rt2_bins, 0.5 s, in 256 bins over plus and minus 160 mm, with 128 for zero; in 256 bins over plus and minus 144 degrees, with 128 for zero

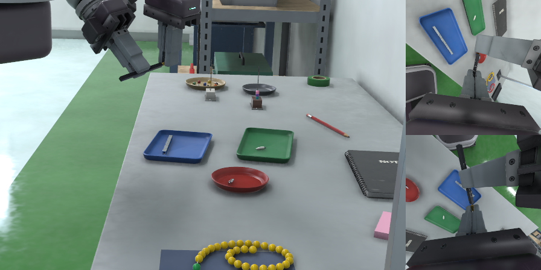R 483 -60 977, 11 17 -98, -1 99 17, 5. L 415 -52 965, 10 -71 -70, -10 -71 70, 6. Camera -375 -872 1201, 73 61 -30, 65 -76 3

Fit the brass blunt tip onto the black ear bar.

0 131 128 128 128 128 128 211 128 128 128 128 128 128 255
